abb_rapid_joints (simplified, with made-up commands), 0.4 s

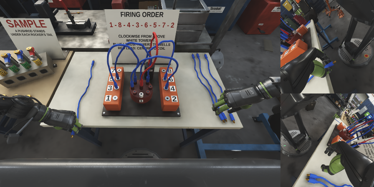R joints 42 96 -58 115 -54 65 96, 295 -354 973, 0 0 -100, -1 100 0, 40, tips 15 19 124, 24 75 126, 6 75 125, -10 40 66, -21 39 60. L joints -46 121 -12 118 -10 28 52, 244 316 867, -7 0 -100, 0 100 0, 9, tips 15 -35 124, 24 -59 126, 7 -59 125, -10 -40 60, -21 -39 54. Torso joints 473. Base. Head 0 57. Camera 91 0 1428, 54 0 -84, 0 -100 0
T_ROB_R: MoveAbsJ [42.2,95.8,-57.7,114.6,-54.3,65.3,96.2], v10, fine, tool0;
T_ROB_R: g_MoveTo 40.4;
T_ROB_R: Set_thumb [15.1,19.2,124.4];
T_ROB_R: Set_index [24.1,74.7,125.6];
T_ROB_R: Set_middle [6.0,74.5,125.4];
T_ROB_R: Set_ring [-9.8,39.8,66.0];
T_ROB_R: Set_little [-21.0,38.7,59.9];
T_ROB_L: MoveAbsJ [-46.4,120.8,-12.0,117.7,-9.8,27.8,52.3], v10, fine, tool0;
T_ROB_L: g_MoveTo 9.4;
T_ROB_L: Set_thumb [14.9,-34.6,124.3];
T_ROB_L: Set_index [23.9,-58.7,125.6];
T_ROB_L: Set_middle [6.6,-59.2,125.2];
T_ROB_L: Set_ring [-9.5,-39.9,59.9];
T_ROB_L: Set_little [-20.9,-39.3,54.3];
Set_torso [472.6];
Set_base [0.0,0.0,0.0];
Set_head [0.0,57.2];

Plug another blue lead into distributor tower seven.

T_ROB_R: g_MoveTo 40.5;
T_ROB_R: Set_thumb [15.3,18.4,124.4];
T_ROB_R: Set_index [24.2,74.7,125.6];
T_ROB_R: Set_middle [6.0,74.5,125.5];
T_ROB_R: Set_ring [-9.9,39.9,65.5];
T_ROB_R: Set_little [-20.6,38.6,60.0];
T_ROB_L: g_MoveTo 16.3;
T_ROB_L: Set_thumb [14.9,-29.5,124.7];
T_ROB_L: Set_index [24.0,-63.2,125.9];
T_ROB_L: Set_middle [6.7,-63.5,125.5];
T_ROB_L: Set_ring [-9.5,-39.9,60.9];
T_ROB_L: Set_little [-20.9,-39.3,55.3];
Set_base [-0.1,0.0,0.0];
